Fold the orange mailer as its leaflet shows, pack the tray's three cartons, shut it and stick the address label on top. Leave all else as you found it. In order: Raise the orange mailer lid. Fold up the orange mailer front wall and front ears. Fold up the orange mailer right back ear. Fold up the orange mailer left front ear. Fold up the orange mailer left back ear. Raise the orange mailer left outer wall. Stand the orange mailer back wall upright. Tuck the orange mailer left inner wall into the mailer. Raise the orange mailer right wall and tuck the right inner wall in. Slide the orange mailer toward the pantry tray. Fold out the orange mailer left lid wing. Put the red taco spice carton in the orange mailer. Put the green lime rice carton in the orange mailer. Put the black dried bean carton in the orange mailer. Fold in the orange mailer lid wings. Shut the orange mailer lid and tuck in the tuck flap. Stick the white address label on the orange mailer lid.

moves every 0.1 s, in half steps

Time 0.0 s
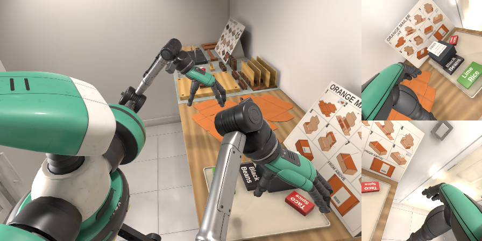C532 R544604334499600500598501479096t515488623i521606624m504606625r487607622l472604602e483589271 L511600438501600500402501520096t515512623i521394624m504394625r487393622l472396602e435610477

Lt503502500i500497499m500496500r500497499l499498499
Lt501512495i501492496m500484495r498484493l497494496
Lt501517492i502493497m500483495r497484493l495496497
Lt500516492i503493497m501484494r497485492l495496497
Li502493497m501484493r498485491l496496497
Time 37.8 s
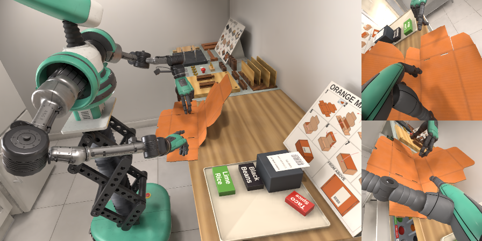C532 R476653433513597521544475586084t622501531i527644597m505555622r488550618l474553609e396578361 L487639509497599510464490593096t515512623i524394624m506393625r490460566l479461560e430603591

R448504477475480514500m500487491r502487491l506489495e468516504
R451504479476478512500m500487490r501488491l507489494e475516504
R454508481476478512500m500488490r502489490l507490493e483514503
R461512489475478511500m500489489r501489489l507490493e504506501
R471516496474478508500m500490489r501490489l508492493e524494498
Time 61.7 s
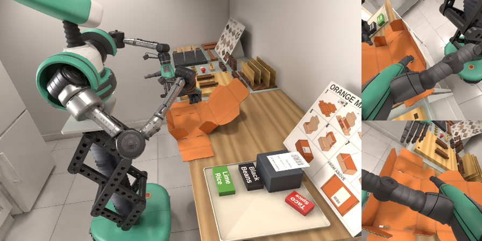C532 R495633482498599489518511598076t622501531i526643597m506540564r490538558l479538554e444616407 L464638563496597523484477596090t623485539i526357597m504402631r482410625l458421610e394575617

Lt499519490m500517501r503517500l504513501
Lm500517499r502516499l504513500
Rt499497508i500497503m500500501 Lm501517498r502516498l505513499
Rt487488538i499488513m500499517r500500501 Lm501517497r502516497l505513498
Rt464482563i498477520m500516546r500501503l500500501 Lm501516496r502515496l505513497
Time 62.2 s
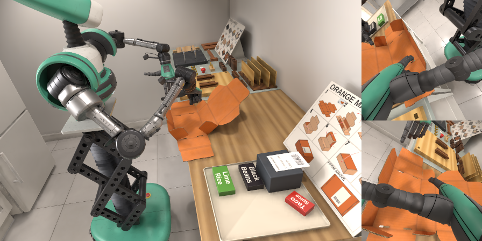C532 R495633482498599489518511598080t616493554i526637604m506538574r490538559l479538554e444616407 L464638563496597523484477596091t622499531i526357597m505429629r486436623l466441609e394575617

Rt435484571i498469522m500544557r500500503l500500502 Lm500516495r502515495l504512496
Rt411497556i499477514m501564542r500502506l500501504 Lm500515494r502515494l504512495
Rt432505530i499484508m501553517 Lm500515493r502514493l504511495
Rm501529502 Lm500514492r502513492l504511494
Rm500511499l501500501 Lm500513491r502513491l504510493
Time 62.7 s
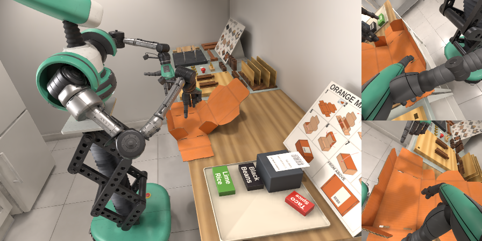C532 R495633482498599489518511598096t524486623i524606624m506603626r490540565l478539558e444616407 L464638563496597523484477596080t622499531i526357597m505451620r489456614l471458602e394575617

Rt491501501r500500501l501500501 Lm500513490r502512490l504510492
Lm500512490r502511490l504509492
Lm500511489r501510489l504508491
Lm501510488r501509489l503506492
Lm501508489r501507490l502504494
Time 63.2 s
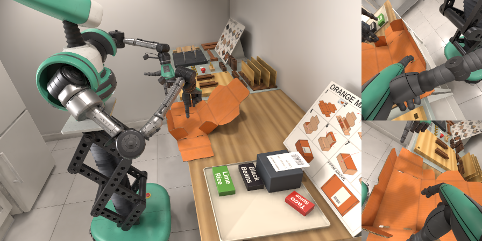C532 R495633482498599489518511598096t515488623i524606624m506607625r490540566l479539559e444616407 L464638563496597523484477596070t622499531i526357597m505471601r491475596l478472588e394575617

Lm500505491r501504492l501502495
Lm500502493r500502494l500501496
Lm500501494r500500495l500501496
Lm500500495r500500495l501500496
Lm500500495r500500495l500501495
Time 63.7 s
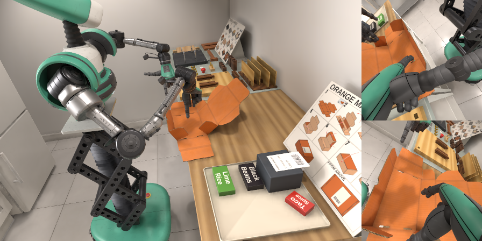C532 R495633482498599489518511598096t515488623i524606624m506607625r490540566l479539559e444616407 L464638563496597523484477596068t622499531i526357597m505474590r492477586l479474581e394575617

Lm500499495r500500495l499500495
Lm500499495r500499495l499500496
Lm500499495r500499495l499500496
Lm500499495r500499496l499500496
Lm500499495r500499496l499500496
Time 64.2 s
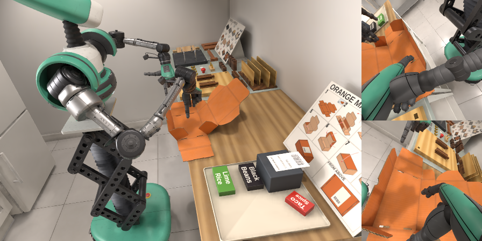C532 R495633482498599489518511598096t515488623i524606624m506607625r490540566l479539559e444616407 L464638563496597523484477596069t622499531i526357597m505473582r492476579l477475574e394575617

Lm500498496r500499496l499499496
Lm500498496r500498496l500499496
Lm500498496r500498496l500499496
Lm500498496r500498496l500499496
Lm500498496r500498496l500498496
Lm500498496r499498496l500498496
Lm500497496r499498496l500498496
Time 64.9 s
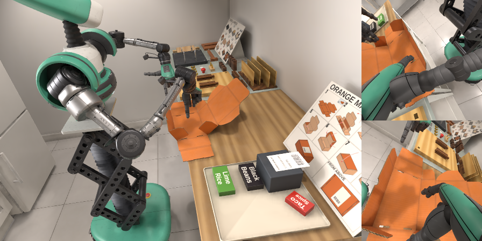C532 R495633482498599489518511598096t515488623i524606624m506607625r490540566l479539559e444616407 L464638563496597523484477596071t622499531i526357597m505468573r492472570l476472565e394575617

Lm500497496r499498496l500498496
Lm500497496r500497496l500498496
Rt500504501i500499500m500498500 L500500500m500497496r500497496l500498497
R500504507500496500500t500513502i500494501m500493500 L494502501m500497497r500497497l500497497
R499512514498492499500t500517502i500489501m500487501 L489506502m500497497r500497497l500497497
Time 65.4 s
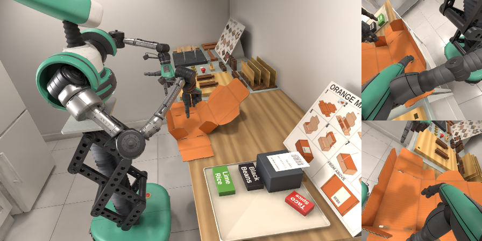C532 R495633483498599489517511598096t515492624i523603625m506604625r490540566l479539559e445616407 L464639563496597523484477596073t622499531i526357597m505463567r491468564l476469559e393575617

R501520523497486500500t500515501i500486501m500487501 L479510502m500497497r500497497l500497497
R503526530494482501500t500511500i500488500m500488500 L470514503497498500500m500497498r499497497l500497497
R501530536494478501500t500510500i500489500m500489500 L468516504r499497497l500497497
R501534536494478498500i500490500m500489500 L466516505497498500500r499497498
R502540531496482499500t500508500i500498500m500497500 L468518504496500499500
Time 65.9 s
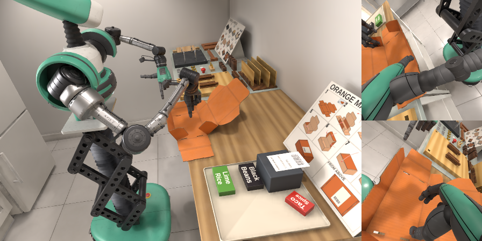C532 R495640490500599485502515599058t515512625i523584626m506585626r490540566l479539559e448616414 L457642564496598522483478596075t622499531i526357597m505460564r490463559l476464555e388569618

R501550526496486499500t500499500i501500500m500499500 L469520502
R501558516497490500500t500500499i500499500m500498500 L477526501
R500562507t501511498i500491499m500491498r500501498l500501499 L488530499
R502558501t500501500i500498500m500497500r500501500l500500501 L498534499
R500550500t500498500i500499500r500500501l500500501 L506536499
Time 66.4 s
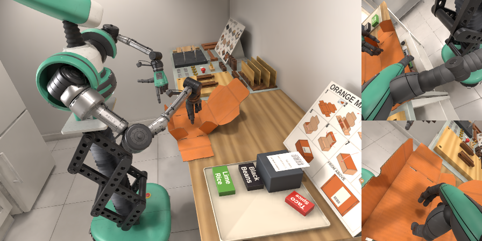C532 R496654494501598483494517598044t516520624i524578625m506578625r490541565l479539559e447618417 L452649564496598520483479596075t622499531i526357597m505460564r490462559l476463554e386567618

R500538500l500500501 L508536499
R500528500m500501500 L510536497
R500520500 L511534495
R498514499 L513532492
R500516497 L514526491
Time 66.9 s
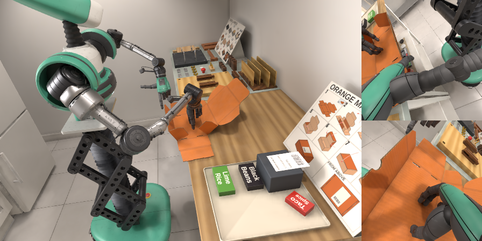C532 R496660494501599483494517598051t515513624i524579625m506580625r490540566l479539560e445620418 L455657564496598520483480596075t622499531i526357597m505460564r490462559l476463554e390574617

R500518497i500502500 L517520490
R501518496i500503500 L525506496
Ri500504501m500502501 L536490504
Ri500505501m501503501 L547480510
Ri500506501 L555476506
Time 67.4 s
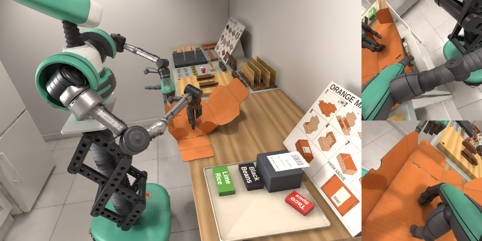C532 R496660494501599485494515599050t515513624i524577625m506578625r490540566l479539560e445620417 L461659563496598520483480596075t622499531i526357597m505460564r490462559l476463554e394581616

Ri500506501m501504501 L558478495i500499499
Ri500507501 L559482481
L551486468i500498498e543530485
Ri500507501m500504501 L542488456i499498498
Ri500508501m500505501 L531490448
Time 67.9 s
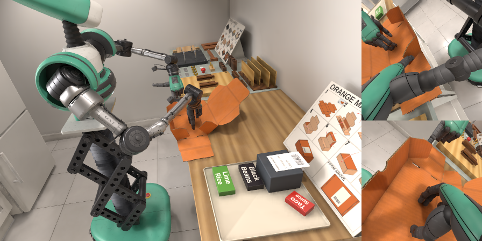C532 R496660494501599485494515599050t515513624i524578625m506579625r490540566l479539560e445620417 L474655559496598520483480596075t622499531i527357597m505460564r490462559l476463554e404589612

L518494441i498498497
Ri500509501 L506498445
L497502450
R500518497 L491506461
Ri500509501 L488506472i501500500
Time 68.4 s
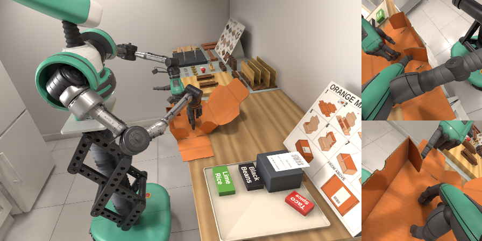C532 R496660494501599485494515599051t515513624i524579625m506580625r490540566l479539560e445620417 L475654545496598520483479596076t622499531i525356595m505460564r490462559l476463554e410594609

Ri500510501 L492506484i503501501
Li504502503
Rm500504501 Li505502503
L502500501i504503504
Ri500511500 L502500501500500500500i502503503
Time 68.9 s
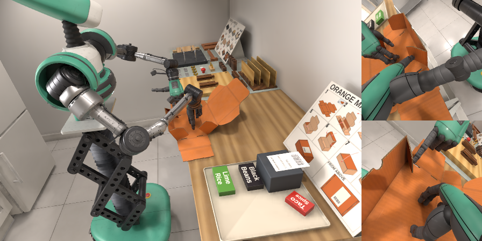C532 R496660494501599485494515599052t515513624i524579625m506581625r490540566l479539560e445620417 L474654542496598520483480596075t622499531i529357598m505460564r490462559l476463554e410595608

Li499501501
Li496499498
Ri500512500 Li494496495
Ri500512501 Li493495493
Rm500503502 Li495494492
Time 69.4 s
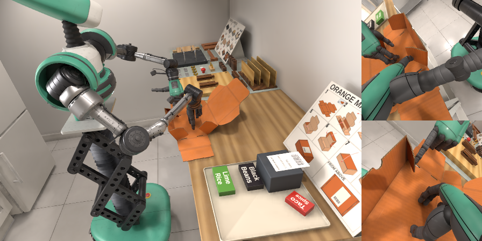C532 R496660494501599485494515599052t515513624i524579625m506581625r490540566l479539560e445620417 L474654542496598520483480596076t622499531i523356596m505460564r490462559l476463554e410595608

L517504500i500496494
Ri500513500 L540508500497500500500i506498498
Rm501502501 L567514507496500499500i511503504
L585520520492500497500i511505507
L573520549490500497500i506507508
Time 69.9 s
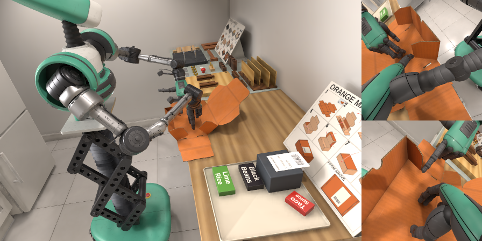C532 R496660494501599485494515599052t515513624i524580626m506581626r490540566l479539560e445620417 L485657544497599517482483597076t622499531i531355595m505460564r490462559l476463554e416599604

Ri500513499 L546516583490500497500i498503503
L525512605490500497500i494500500
L517510612490500497500
Rm500502501 L523510611490500497500
L528512607488500499500
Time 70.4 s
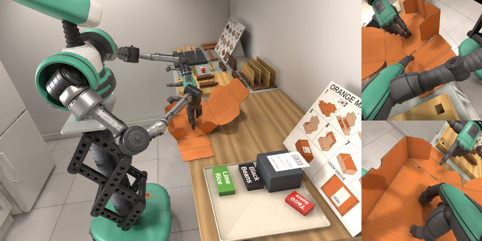C532 R496660494502599485494515599053t515513624i523582625m507581625r490540566l479539560e445620417 L493660567499600507482493598075t622499531i527357597m505460564r490462559l476463554e413597606

L548514590491500498500
Ri500510500 L576514566
L585514520500500500500
Rm500502500 L576516474
L552516446e550504459
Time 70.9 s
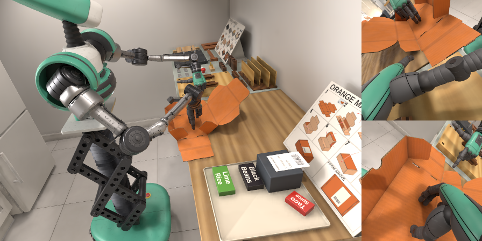C532 R496660494501599485494515599053t515513624i523582625m507581625r490540566l479539560e445620417 L509663578499600502482498598075t622499531i527357597m505460564r490462559l476463554e428600596

Ri501509500 L527518440e524504478
Ri501509501 L499508454
Ri501508501 L473492475
Rm499501501 L455476484500498500500i499499499
Ri500508501 L449466475500496500500
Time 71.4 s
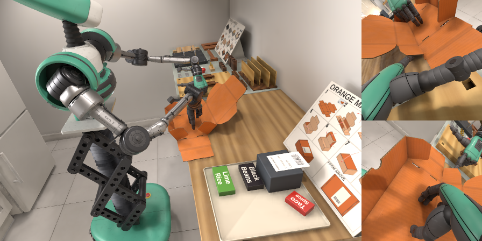C532 R496660494501599485494515599053t515513624i524581625m507582625r490540566l479539560e445620417 L509663569499600503482497598075t622499531i527357597m505460564r490462559l476463554e425600597

L451462462502488501500i500498498
L457466454503480502500i501498498
Ri501509500m501500500 L465476452503476502500i502498498
L474484458506474502500i503498497
L479488465506474502500i503497495
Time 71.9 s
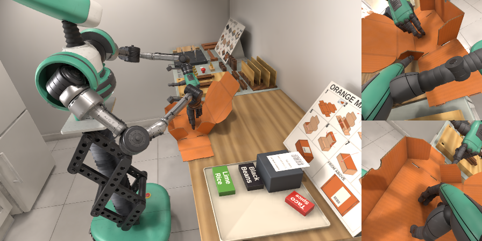C532 R496660494501599485494515599053t515513624i524581626m506581626r490540566l479539560e445620417 L496655559498600507465493594076t622499531i527356596m505460564r490462559l476463554e414597606

Ri501508500 L482490467505474504500i503496494
L484492468505474504500i501496494
L486496468505474504500i500495494
Rm500499500 L488498469505474504500i497495494
L490498470504472505500i496496494
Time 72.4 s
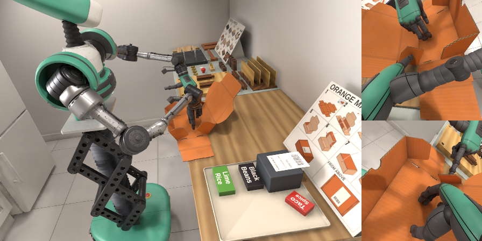C532 R496660494501599485494515599053t515513624i524581625m507581625r490540566l479539560e445620417 L491653551493599511445487583077t622499531i528353593m505460564r490462559l476463554e411595607

Rm499499500 L491498471505472504500i496496493
Ri500508500 L492498470505474504500i498496494
L494502468505474504500i502496494
L496502468504474505500i506496494
L498504472504474505500i508499498
